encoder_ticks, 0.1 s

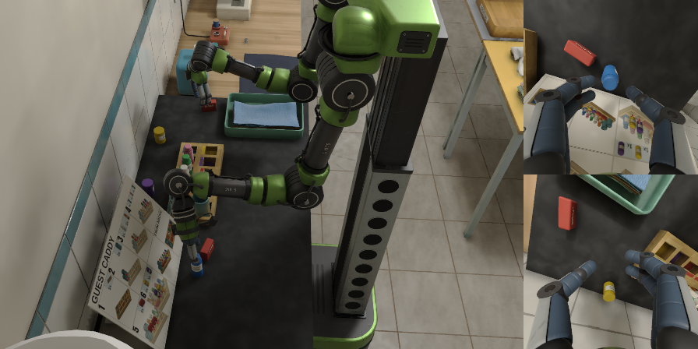R joints 6 4 104 -27 -83 -133, 516 -310 148, -3 5 -100, -56 83 6, 41, tips 0 -29 145, 12 28 147, -12 29 146. L joints 8 4 99 -41 -108 -97, 448 340 125, -9 -2 -100, -25 97 0, 43, tips 0 31 145, 12 -29 147, -12 -29 146. Torso joints 817. Base. Camera 234 1195 1416, 2 -67 -74, -100 -5 2
2117,2094,3227,1738,1109,538,41,0,-29,145,12,28,147,-12,29,146,2138,2096,3173,1576,818,945,43,0,31,145,12,-29,147,-12,-29,146,817,0,0,2048

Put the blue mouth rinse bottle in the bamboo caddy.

2167,2098,3194,1696,1113,605,41,0,-30,145,12,28,147,-12,28,146,2138,2096,3173,1576,818,945,43,0,30,145,12,-29,147,-12,-29,146,817,0,0,2048
